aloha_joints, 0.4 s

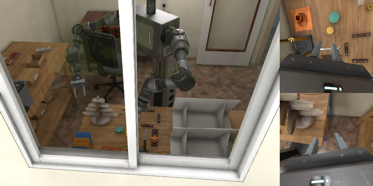R joints 64 44 -98 86 -32 -2 -118, 563 -232 120, 25 49 -84, 88 -47 0, 55. L joints 86 50 -124 122 -41 -34 -99, 449 281 178, 32 -14 -94, -89 -39 -24, 33. Torso joints 915. Base. Camera 1187 1139 1323, -52 -57 -64, -74 68 -1
[1.501, 0.866, -2.158, 2.131, -0.718, -0.591, -1.732, 0.30, 1.125, 0.774, -1.708, 1.505, -0.565, -0.027, -2.053, 0.50, 0.915, 0.000, 0.000, 0.000]

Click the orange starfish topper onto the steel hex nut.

[1.426, 1.116, -2.127, 2.008, -0.680, -0.368, -1.809, 0.33, 1.125, 0.773, -1.708, 1.502, -0.564, -0.025, -2.054, 0.50, 0.915, 0.000, 0.000, 0.000]
